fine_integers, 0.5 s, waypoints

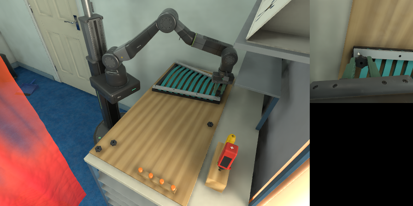R 673 313 92, 0 -1 -100, -79 -62 0, 28. Base. Camera 1010 -538 745, -53 52 -67, 69 72 1
67314,31293,9170,28192,-13725,22,2761,0,0,0

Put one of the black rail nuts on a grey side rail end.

67480,32256,9155,28661,-12887,57,0,5,-10,-2
